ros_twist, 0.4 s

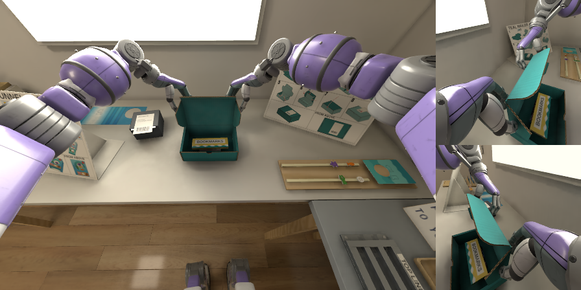R 592 -98 963, -37 25 -89, 75 65 -13, 35, tips 14 21 124, 21 71 125, 4 71 126, -12 71 121. L 603 97 962, -40 -21 -89, -67 73 13, 34, tips 14 -22 124, 21 -71 126, 4 -71 125, -12 -71 122. Base. Camera 151 -5 1328, 59 -4 -80, -7 -100 0

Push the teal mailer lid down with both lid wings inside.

right_twist: {linear: {x: -0.005, y: 0.000, z: 0.001}, angular: {x: 0.00, y: 0.00, z: 0.00}}
right_gripper: {position: 0.032}
right_thumb: {thumb_x: 0.003, thumb_y: 0.003, thumb_z: 0.001}
right_index: {index_x: 0.000, index_y: 0.000, index_z: 0.000}
right_middle: {middle_x: 0.000, middle_y: 0.000, middle_z: 0.000}
right_ring: {ring_x: 0.000, ring_y: 0.000, ring_z: 0.000}
left_twist: {linear: {x: 0.000, y: -0.003, z: 0.001}, angular: {x: 0.00, y: 0.00, z: 0.00}}
left_gripper: {position: 0.031}
left_thumb: {thumb_x: 0.002, thumb_y: -0.006, thumb_z: 0.000}
left_index: {index_x: 0.000, index_y: 0.000, index_z: 0.000}
left_middle: {middle_x: 0.000, middle_y: 0.000, middle_z: 0.000}
left_ring: {ring_x: 0.000, ring_y: 0.000, ring_z: 0.000}
cmd_vel: {linear: {x: 0.000, y: 0.000}, angular: {z: 0.000}}
